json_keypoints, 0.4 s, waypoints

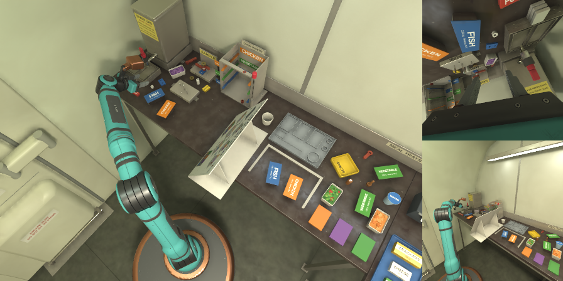R 676 532 1039, 80 -9 -59, 21 97 13, 56. Base. Camera 76 -260 2041, 39 27 -88, 46 -88 -6
{"arm": {"points": [579.5, 543.0, 1110.6, 667.7, 495.3, 1034.5, 683.4, 569.2, 1044.4]}, "base": [0.0, 0.0, 0.000]}

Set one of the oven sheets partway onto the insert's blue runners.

{"arm": {"points": [629.6, 712.4, 1048.5, 719.1, 651.4, 984.2, 737.2, 725.5, 984.5]}, "base": [-0.1, -0.1, 0.000]}
